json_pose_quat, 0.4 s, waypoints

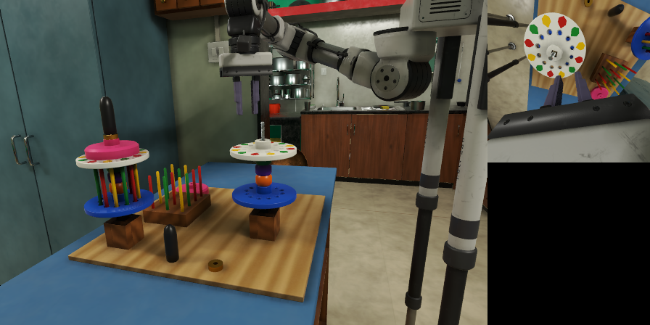R 574 171 1110, 0 0 -100, 86 51 0, 24. Base. Camera 351 862 1172, 31 -92 -25, -95 -31 -4
{"arm": {"position": [0.574, 0.171, 1.110], "rotation": [0.001, -0.496, -0.868, 0.001], "gripper": 0.024}, "base": [0.000, 0.000, 0.000]}

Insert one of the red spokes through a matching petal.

{"arm": {"position": [0.695, 0.107, 1.032], "rotation": [0.001, -0.500, -0.866, 0.000]}}
